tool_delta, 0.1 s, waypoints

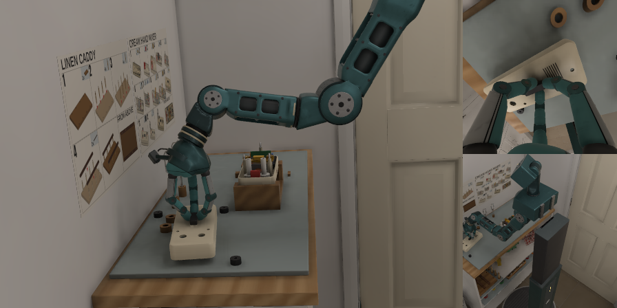R -117 445 1231, 0 100 0, 87 0 50, 13, tips 0 -15 152, 12 7 151, -14 8 152. Base. Camera 527, -2 25 97, 100 8 0

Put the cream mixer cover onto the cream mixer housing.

R530547456500500501502t500526484i473484479m532480474 B500500500
